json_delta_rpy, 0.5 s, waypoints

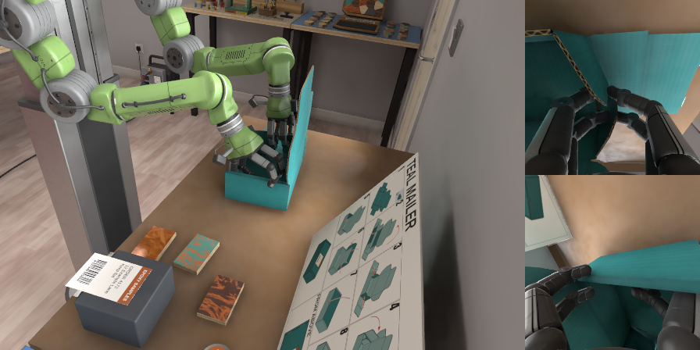R 509 -100 57, 57 0 -82, -80 24 -55, 54, tips 18 -35 134, 18 35 133, -18 34 133, -18 -34 134. L 480 140 36, 15 -1 -99, 0 100 -1, 0, tips 20 -2 141, 18 -15 145, -18 -9 136, -18 7 135. Base. Camera 709 -793 593, -24 78 -58, 94 33 6

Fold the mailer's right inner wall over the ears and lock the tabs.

{"right": {"position": {"x": -1.6, "y": 5.7, "z": -1.0}, "rotation": {"roll": -8.1, "pitch": -12.3, "yaw": 6.7}, "grip": 0.40, "thumb": {"thumb_x": 0.2, "thumb_y": 0.0, "thumb_z": 0.4}, "index": {"index_x": 0.0, "index_y": -2.0, "index_z": -0.2}, "middle": {"middle_x": 0.0, "middle_y": 0.0, "middle_z": -0.1}, "ring": {"ring_x": 0.0, "ring_y": -0.5, "ring_z": 0.0}}, "left": {"position": {"x": -0.5, "y": 0.3, "z": -4.8}, "rotation": {"roll": 0.4, "pitch": -1.7, "yaw": 0.0}, "thumb": {"thumb_x": -0.8, "thumb_y": -12.5, "thumb_z": -8.5}, "index": {"index_x": 0.0, "index_y": 17.3, "index_z": -6.7}, "middle": {"middle_x": 0.0, "middle_y": 12.5, "middle_z": -6.2}, "ring": {"ring_x": 0.0, "ring_y": -10.9, "ring_z": -5.5}}, "base": {"forward": 0.1, "left": 0.0, "turn_left": 0.0}}
